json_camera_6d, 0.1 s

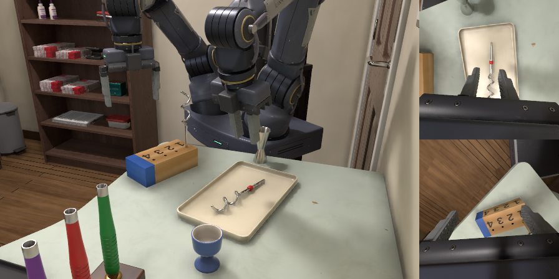R -190 -103 887, 0 92 39, 88 -18 43, 110. L 76 -11 738, 18 81 56, 72 28 -64, 32. Camera 1216, 0 -92 -39
{"right": {"position": [-0.190, -0.103, 0.887], "rotation": [-0.471, -0.346, 0.811, 0.882, -0.184, 0.434], "gripper": 0.110}, "left": {"position": [0.076, -0.011, 0.738], "rotation": [0.674, -0.515, 0.530, 0.717, 0.280, -0.638], "gripper": 0.032}}

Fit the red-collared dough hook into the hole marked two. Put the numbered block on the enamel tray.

{"right": {"position": [-0.185, -0.088, 0.876], "rotation": [-0.684, -0.282, 0.673, 0.730, -0.263, 0.631], "gripper": 0.110}, "left": {"position": [0.067, 0.020, 0.734], "rotation": [0.639, -0.560, 0.527, 0.741, 0.264, -0.617], "gripper": 0.032}}
